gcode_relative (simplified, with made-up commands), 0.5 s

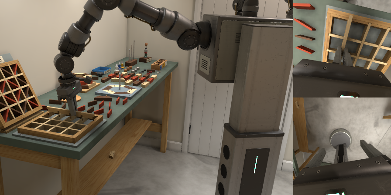R 367 -120 303, 0 0 -100, 0 -100 0, 110. L 32 730 55, 3 -16 -99, -88 45 -11, 7. Base. Camera -1171 665 505, 93 -18 -30, -18 -98 5

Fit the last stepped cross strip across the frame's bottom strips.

T2 G91 G1 X0.4 Y-0.2 Z-2.1 A0.0 B0.0 C0.2 S0.0
